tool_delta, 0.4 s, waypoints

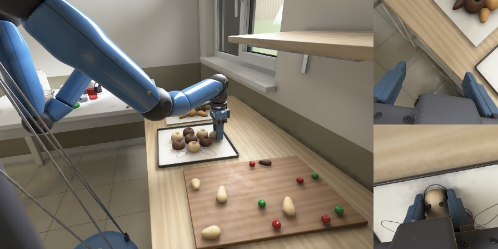R 111 431 797, 0 100 0, 14 0 -99, 38. L -310 286 972, 35 85 39, 74 0 -67, 94. Base. Camera 459, -3 43 90, 100 6 0

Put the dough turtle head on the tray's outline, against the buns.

R499500509500501500508 L500500500 B500500500
